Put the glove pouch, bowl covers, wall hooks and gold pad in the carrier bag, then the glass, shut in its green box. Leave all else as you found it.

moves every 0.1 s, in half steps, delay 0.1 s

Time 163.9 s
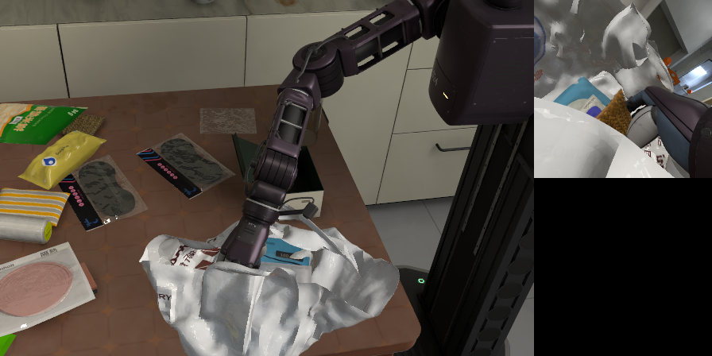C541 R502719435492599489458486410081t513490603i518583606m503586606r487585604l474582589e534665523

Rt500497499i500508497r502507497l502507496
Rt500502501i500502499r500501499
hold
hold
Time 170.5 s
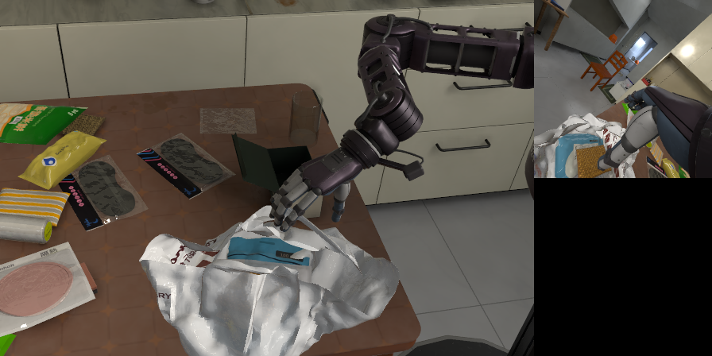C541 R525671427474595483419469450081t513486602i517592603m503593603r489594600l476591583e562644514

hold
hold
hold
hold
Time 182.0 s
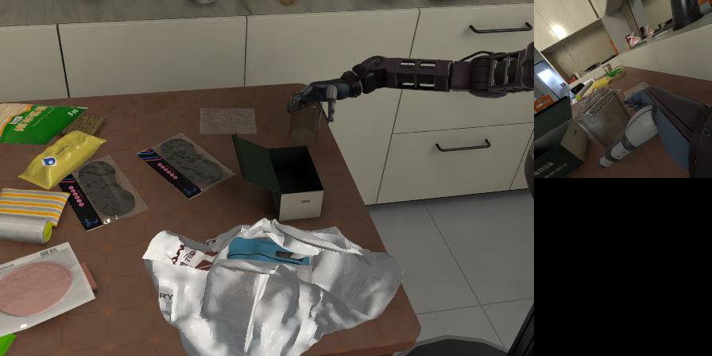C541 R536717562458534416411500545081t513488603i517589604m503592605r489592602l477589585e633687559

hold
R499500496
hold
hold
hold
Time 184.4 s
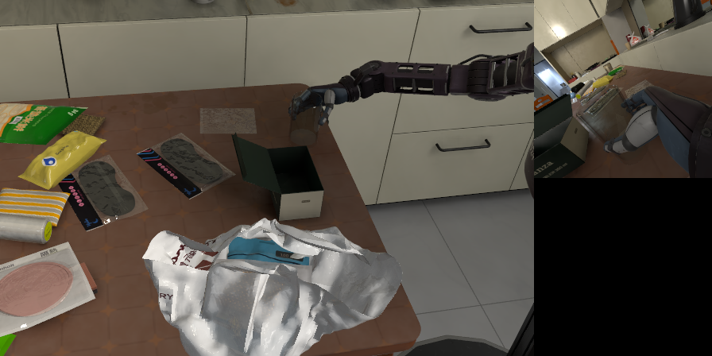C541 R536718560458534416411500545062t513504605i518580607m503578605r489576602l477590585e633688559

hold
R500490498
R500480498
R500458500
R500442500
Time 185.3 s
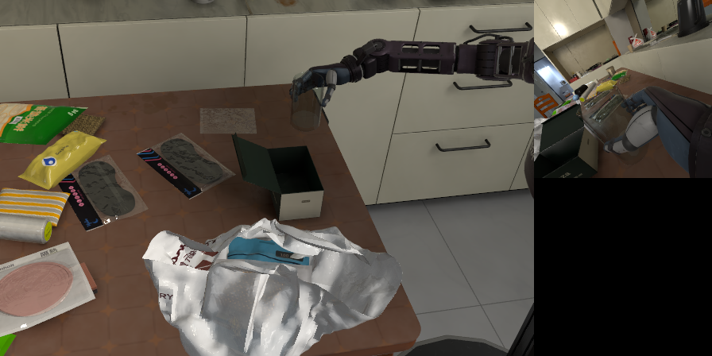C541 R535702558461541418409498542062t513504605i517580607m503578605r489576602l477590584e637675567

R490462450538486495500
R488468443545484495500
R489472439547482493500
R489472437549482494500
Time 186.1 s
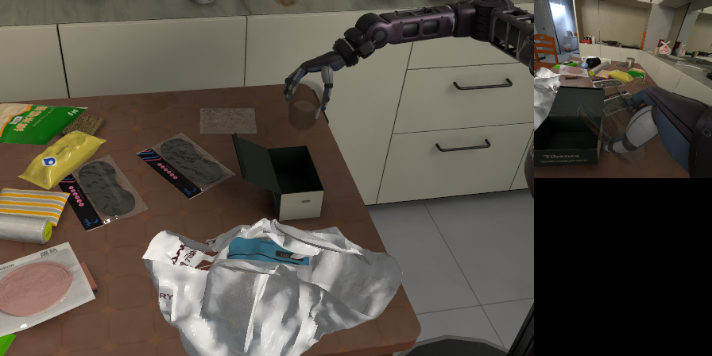C541 R531693537482585451402488515062t513504605i517580607m503578605r489575602l477590584e627659572

R487474437551484494500
R488474435549482496500
R490476435547482495500
R490476435547482493500t499528496m501489499r501497500l500499501e421506470
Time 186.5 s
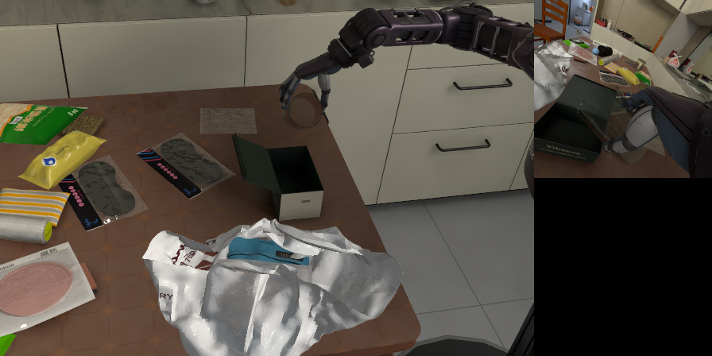C541 R529689526490597480401489500062t513504605i517580607m503578605r489575602l477590584e614663568

R490476435549482494500e415486468
R490476434549482494500e417468471
R493480438545484495500r500496500l500498501e422446472
R493482445538486495500e432422476
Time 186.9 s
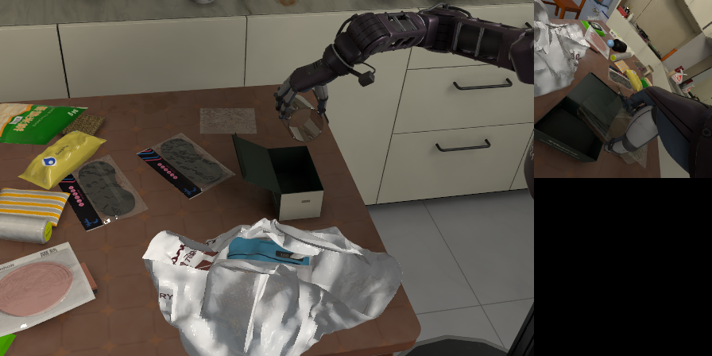C541 R527685515494599511401496486062t513504605i518580607m504578605r490575602l477588586e598658561

R495486462528490497500e453422484
R498488477519494499500l500501499e470440488
Re485470492
hold
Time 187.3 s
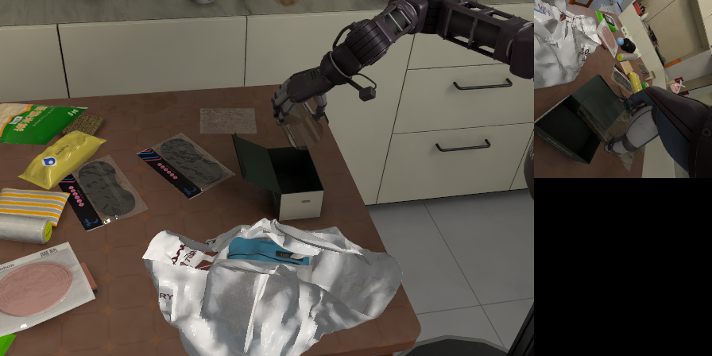C541 R526684510495597525402500481062t513505605i518580607m504578605r489575602l477588585e590646559

hold
Rl500501499
hold
R503502497502498500500
R503510497504500501500e501496502
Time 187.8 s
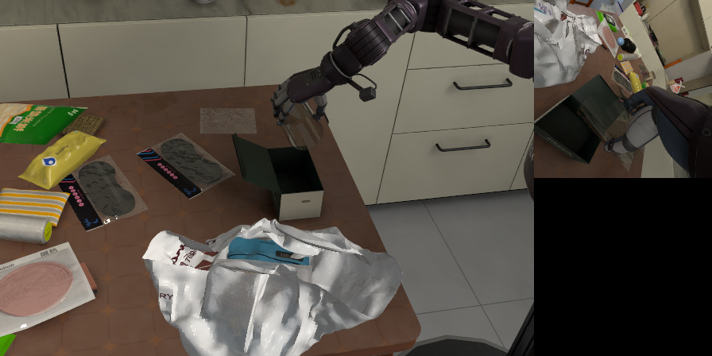C541 R526684510495597525402500481062t513505605i518580607m504578605r489575602l477589584e590646559

R503526495506500501500e497496497
R502542492506500501500e495492497
R502558490508500502500e491494494
R504564491508500502500e488492491
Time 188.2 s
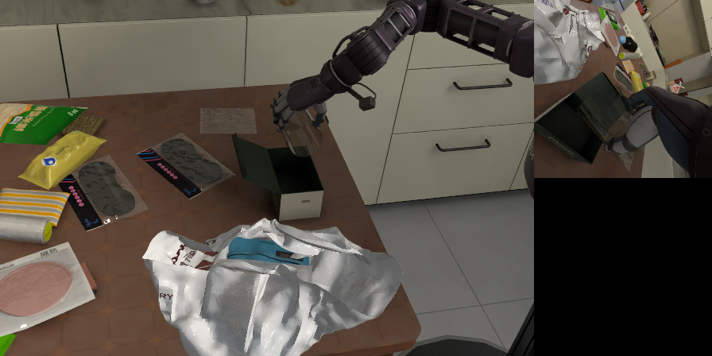C541 R526690509495596528402500481062t513505605i518580607m504578605r489575602l477589584e589645558

R504562491508500502500e483496485
R504556493508500502500e486504488
R503544495e488508489
R503536495
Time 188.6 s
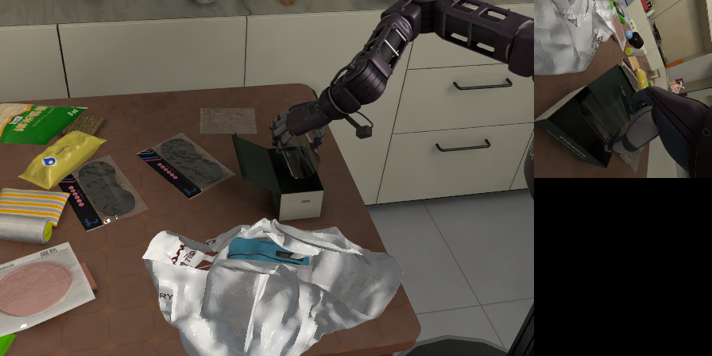C541 R527702509494594533402500481062t513505605i518580607m504578605r489575602l477589584e586646555

R503528497
R502524499
R502524499
R500522498
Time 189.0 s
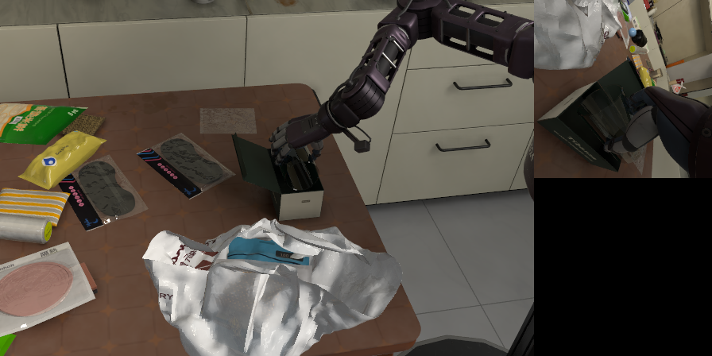C541 R527709508494594533402500481062t513505605i518580607m504578605r489575602l477589584e586649555

R501518496
R501512496
R503506497
R502502499
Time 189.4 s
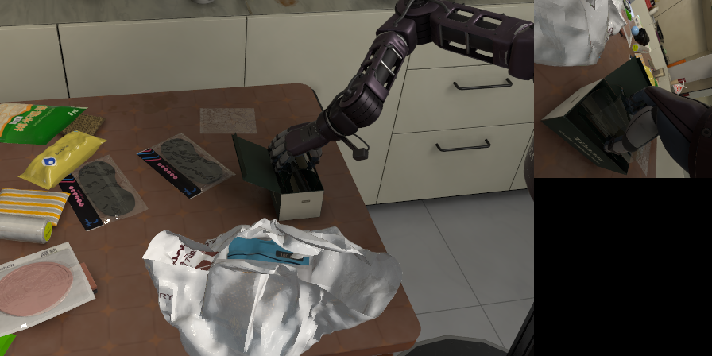C541 R526712508493594533402500481062t513505605i518580607m504578605r489575602l477589584e586651554

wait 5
R502500499
hold
hold
R502500499t500514500i500493501m500494500r500498500
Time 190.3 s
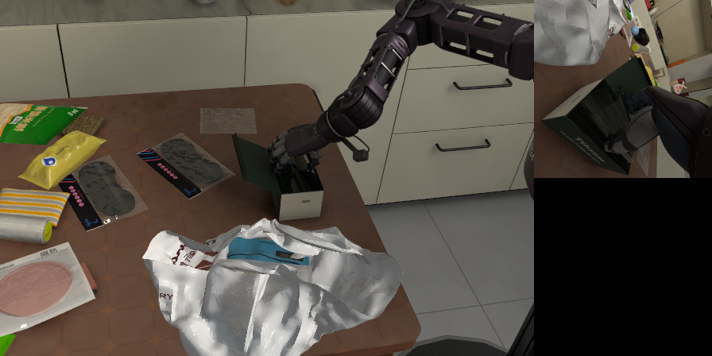C541 R527713508493594533402499481062t513505605i517580606m504578605r489575602l477589584e586651554

Rt500499500i500499500m500499500r500499500
Rt500498500i500502500m500502500r500502500l500502499
Rt500497500i500503500m500504500r500505500l500504498
Rl500500499
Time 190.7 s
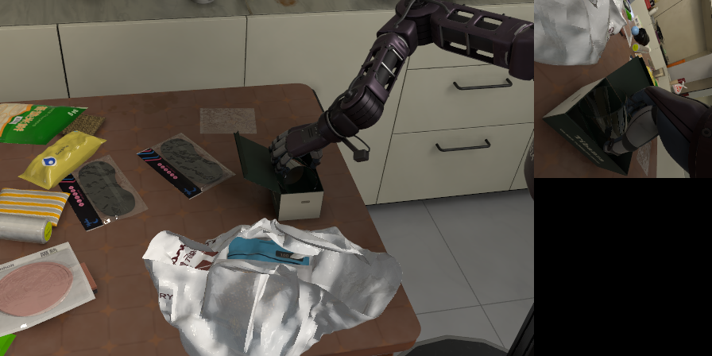C541 R527713508493594533402500481066t513502605i517582606m504580606r489577602l476591583e586651554

Rt500497500m500503500r500504500l500496503
Rt500498500i500503499r500502500l500495503
Rl500493504
Rl500494503
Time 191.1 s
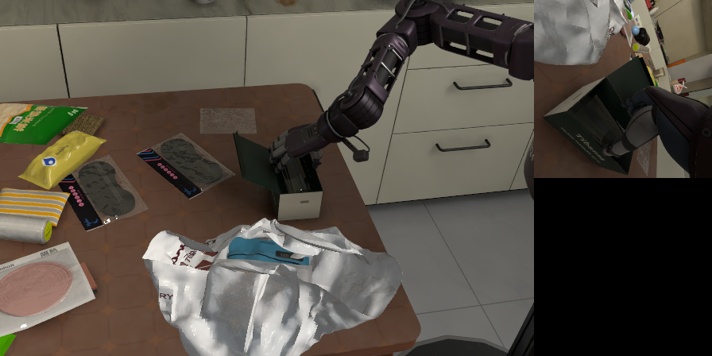C541 R527713508493594533402500481070t513499605i517582606m503583606r489581602l477586586e586651554

Ri501504499
hold
R500498498t500503499i500502498m500495499r500495500l500503499
R496492499496500499500t500508499i500493499m500489500l500499501
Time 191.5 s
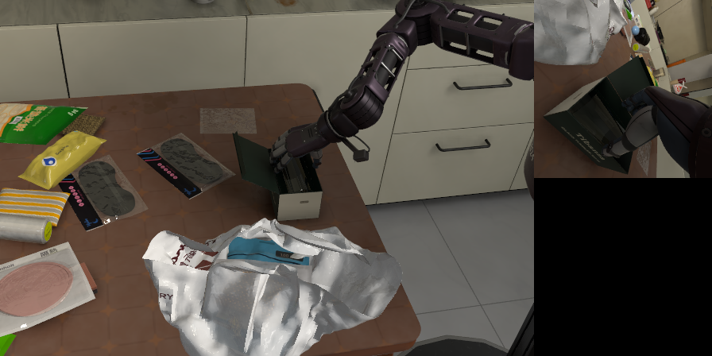C541 R527713508493594533402500481070t513500605i518583606m504582605r489580602l476583588e586651554

R494482500488500497500t500502499i500491499m500490500r500495500
R487464501479502495500t499504500i500495500m500495500r500495500l500496502
R483452502470502495500i500495500m500498500l500493503
R477444502465502493500t500509500m500498500l500492503
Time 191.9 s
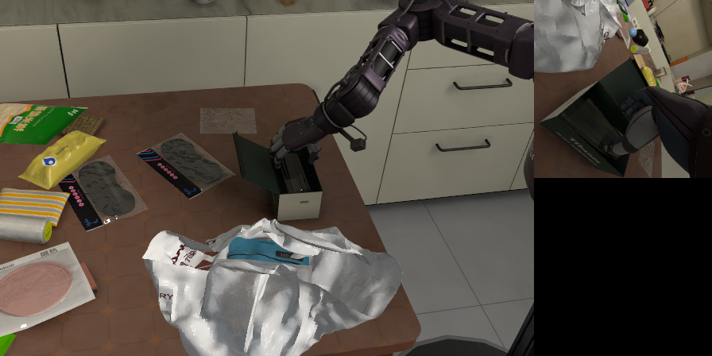C541 R525707508496598521402500482055t512506604i518575605m504572605r489573602l476580590e588648557

R473444501465502493500t500501500m500499500l500499501
R458450494472502495500l500498500
R444462486480502497500l500498500e476480481
R429476478l500498500
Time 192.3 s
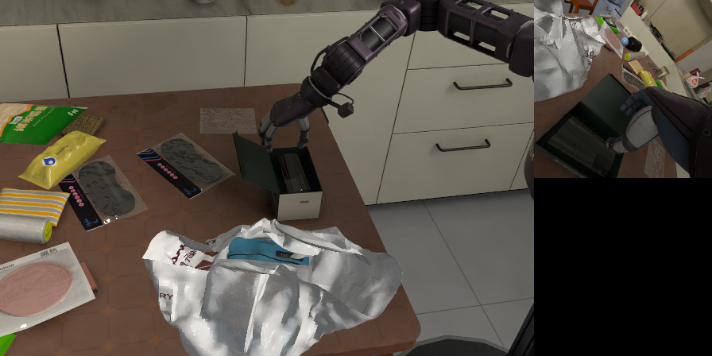C541 R517698507500600502401501483051t512507604i518572605m504571605r489572602l477573592e588644557

R422486474l500499500
R430502476l500502499
R443518481500500502500l500499500
R460536488l499504499
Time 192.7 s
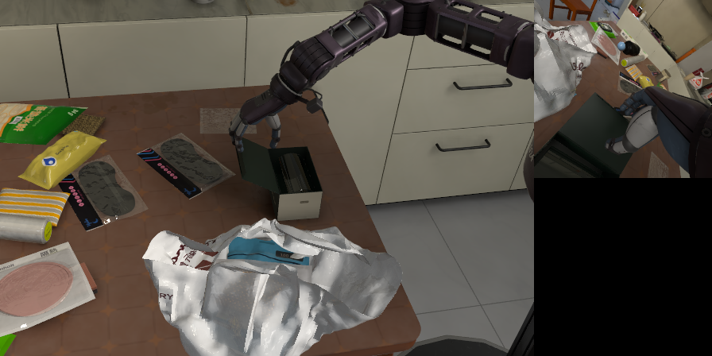C541 R503698503501600500401501483052t512507604i518572605m504571605r489572602l478569593e579644548

R475544494
R495536497
R511520499l500500499
R530500504
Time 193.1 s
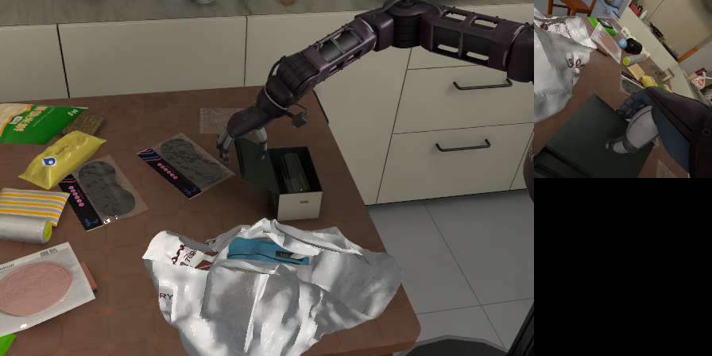C541 R500705503500600500401500483052t512507604i518572605m504571605r489572602l477571593e577648545

R544484507
R553472509l499505498e530480536
R560470509
R564472508
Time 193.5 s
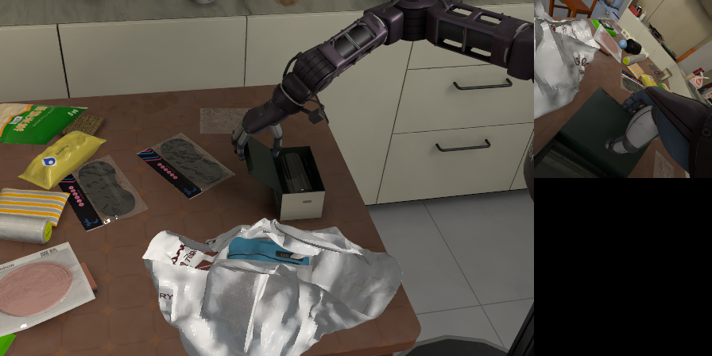C541 R510700504500600500401500483052t512507604i518572605m504571605r489572602l478570593e583645552

R568476509
R572484510l499504498
R576494511l498503498
R576508511l499499499
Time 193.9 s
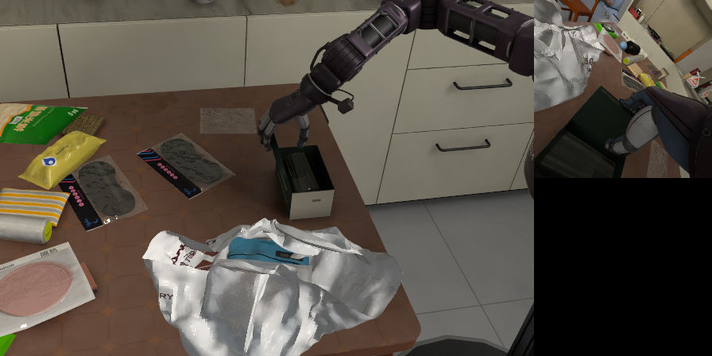C541 R523697506499600500401499483052t512507604i518572605m504571605r489572602l478573592e592644560

R571518512l499501499
R562530508l500500499
R552536507l499504499e532508519
R540538504l499504499
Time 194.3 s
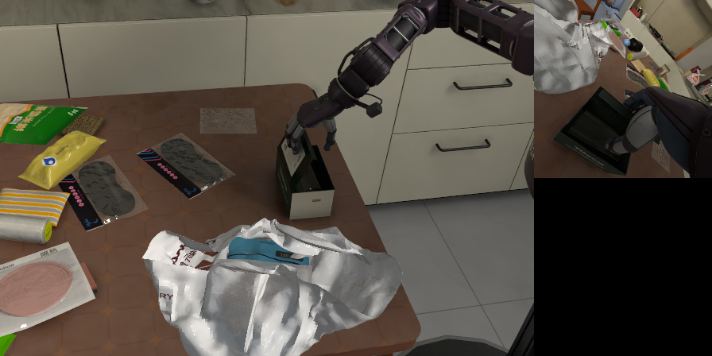C541 R535702509500600500401500483052t512507604i518572605m504571605r489572602l478570593e600646565

R530536504
R520530501
R513520499l499502499
R506510500
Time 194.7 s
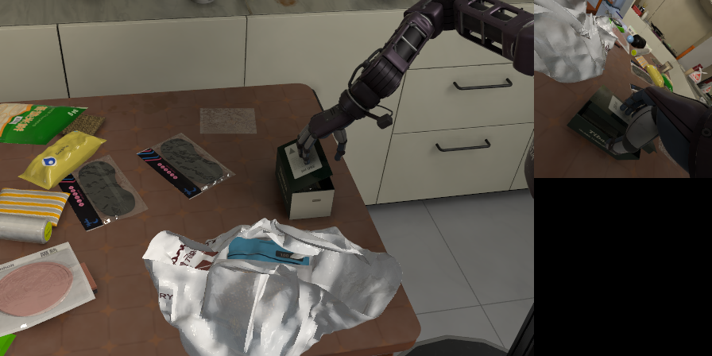C541 R540708509500600500401500483052t512507604i518572605m504571605r489572602l477573592e602648566

R502504499
Rl500503499
hold
hold
Rl499502499
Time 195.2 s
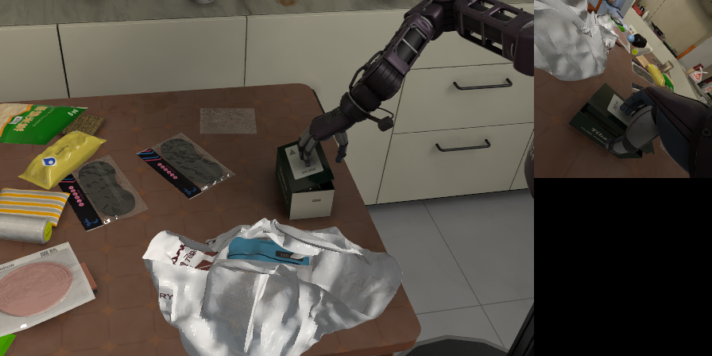C541 R540709509500600500401500483052t512507604i518572605m504571605r489572602l477573592e603649566

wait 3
R500500498
R500504498
R500508498
R502510499
R504512499
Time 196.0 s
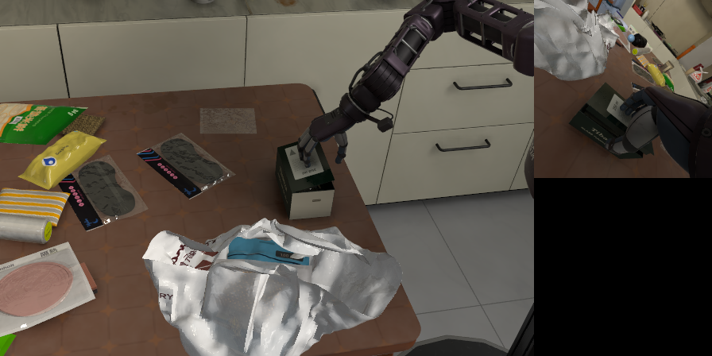C541 R540710509500600500401500483052t512507604i518572605m504571605r489572602l477572593e603649566

R504512499
R502512499
R502512499
R502512499
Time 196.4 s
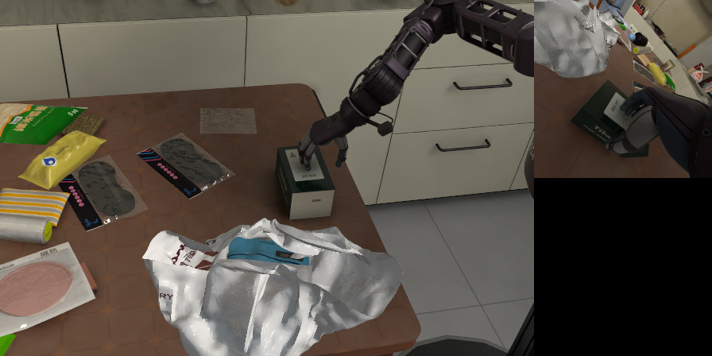C541 R541712510500600500401500483052t512507604i518572605m504571605r489572602l477572593e603650566

R503510497
R502510499
R500500498
Rm500500501
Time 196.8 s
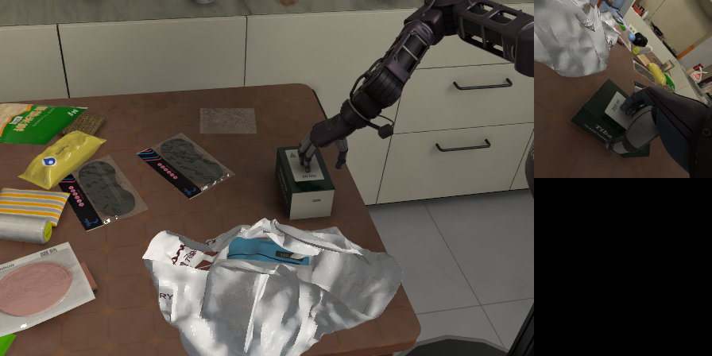C541 R541713510499600500401499483052t512507604i517572605m503572605r489572602l477572593e603651566

hold
R500500498
hold
Rm500501500
R500498498t500491500i500509500m500511500r500509500l500506498
R500494498t500481498i500517498m500525497r500519499l499517492
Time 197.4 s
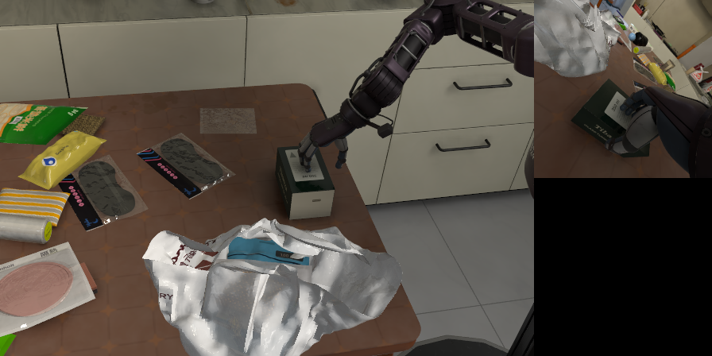C541 R541713510500600500401500483053t512507605i518572605m503572605r489572602l477572592e603651566

R500486498t500474493i500530489m500540485r500531490l498528482
R499476498499500504500t499476490i500524489m500525489
R496472499498500510500t498484491m500509493
R493474502498500518500t498493495m500498500r500505497
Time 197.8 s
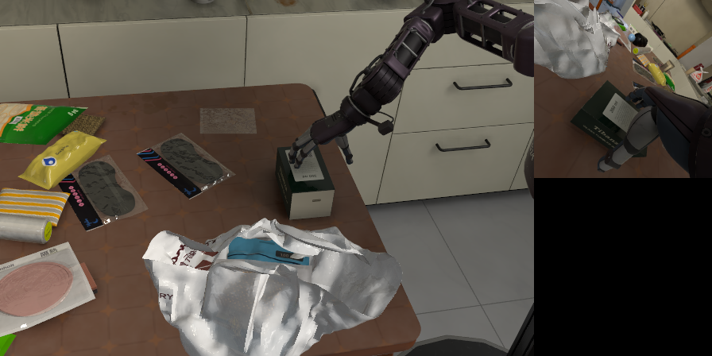C541 R540710509498600500401498483081t512478597i518602596m503608594r489603594l476597578e604649567

R489482503496500524500t501498498
R484490506494500532500t502499499
R482496506493498535500
R483500504493498535500
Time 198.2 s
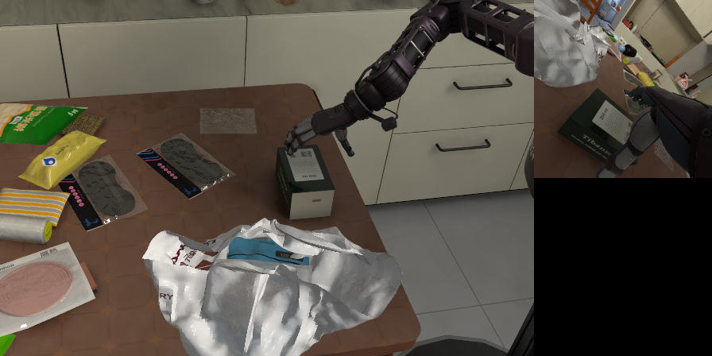C541 R537706511481598497403481483081t512474594i518605594m503605595r489606592l476599577e609652569

R487502503495498530500
R489500501497498522500
R494500500499500512500
R498500500500500506500
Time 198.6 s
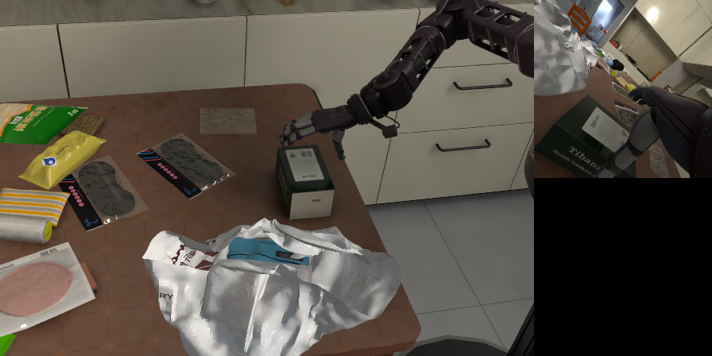C541 R534706511464593493409463483081t513473594i518605594m503605595r489606592l476600576e612655569

hold
hold
hold
R500504498t500501501i500499501r500497502l501500500
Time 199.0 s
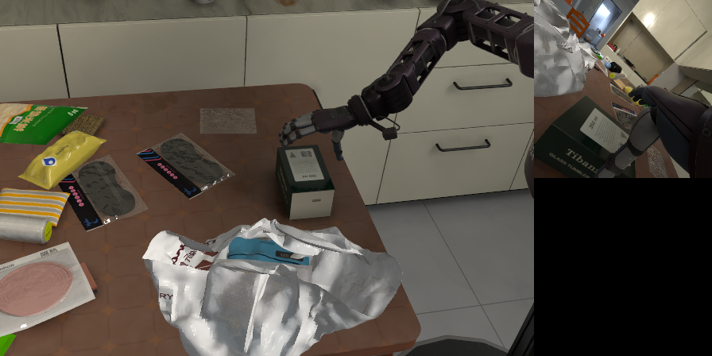C541 R534706511462592493409462483081t513473594i518605594m503605595r489606592l476600576e612655569

R499508498t500507504i500496502m500498501l501500500
R499516498t500503502i500498502m500498502l500500499
R499524498t500507503i500496502m500498501
R499534498t500499499i500500501m500499501
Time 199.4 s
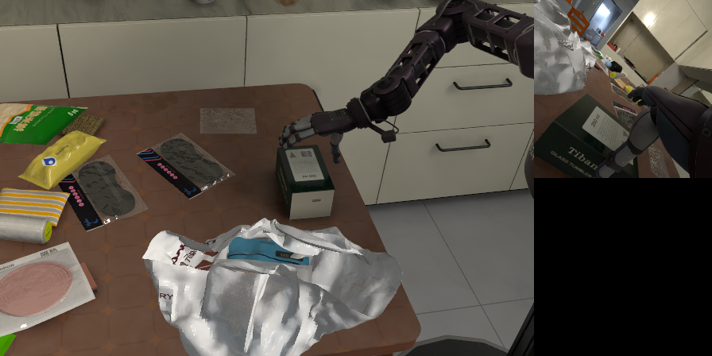C541 R533709512462592493409462483081t513478597i518602596m503604597r489603594l476598578e612657569

R497540497t500498499i500501500
R497542497i500501499e490516491
R499540498
R499536498
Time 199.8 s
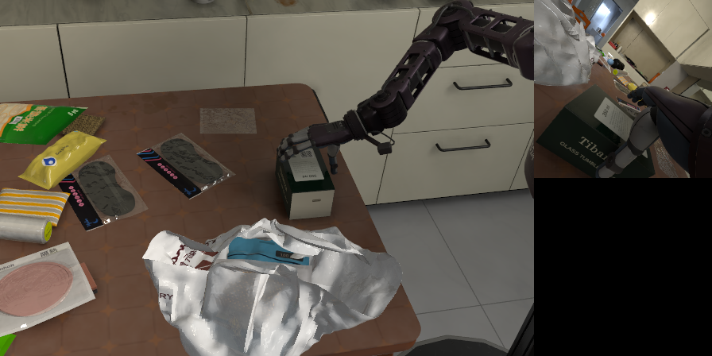C541 R533717511462592493409462483081t513477596i518602596m503603597r489603594l477598578e610661567

R499532498
R499522498
R500514498
hold
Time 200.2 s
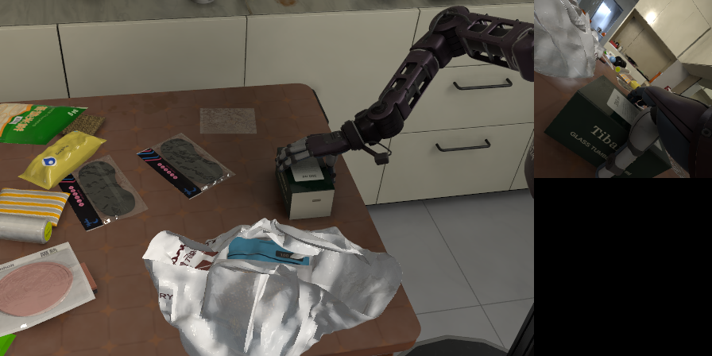C541 R532722511462592493409462483081t513476596i518602596m503603597r489603594l477598578e610663566

hold
hold
Rt500505503i500496503m500495503r500494504l500495504
hold
Ri500496503m500495503r500494504l500494505
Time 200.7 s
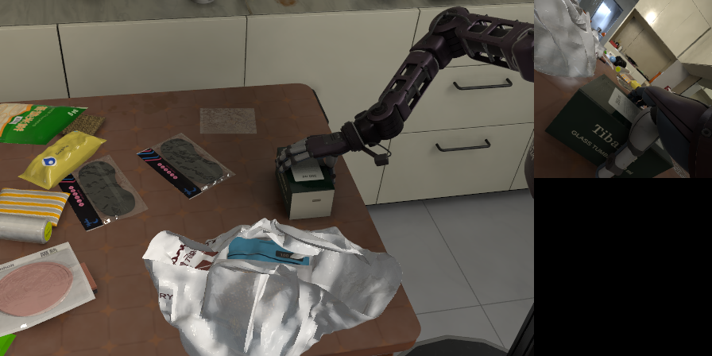C541 R532723511462592493409462483081t512479597i518601597m503600599r489600596l477594581e610664566

R500500498i500501499m500496503r500499500l499492505
Rt500496498m500496503
Rt500496497m500495503l500496502
Rt500504502i500497502m500499500l500504497
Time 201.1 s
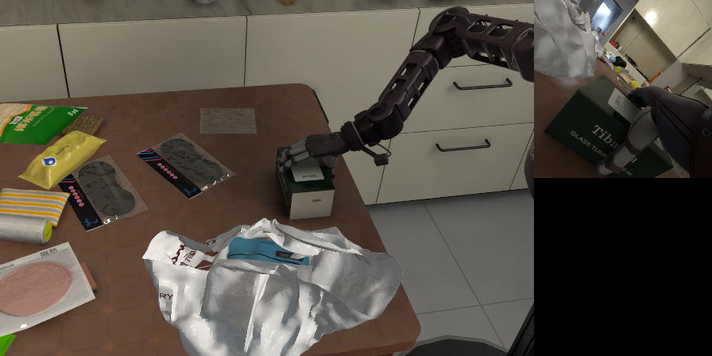C541 R532722511462592493409461483081t513479598i518601597m503596602r489599597l476587586e610663566

Rt500516506i500491504m500496500r500498501
Rt501526508i500486506m500493501r501497501
Rt501524505i499485505m500491501r501495502
Ri499484505m500489502r500495502l500499501
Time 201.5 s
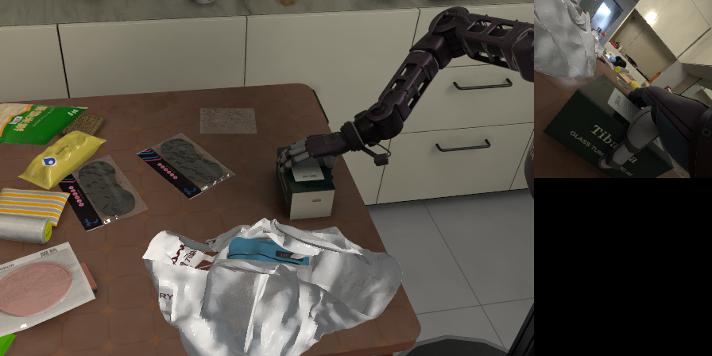C541 R532722511462592493409462483081t512489602i518598599m503594602r490598597l476591583e610663566

Rt501520503i499484505m500489502
Rr500496502
Ri500485505m500491502
hold
Rt500521504r500496502
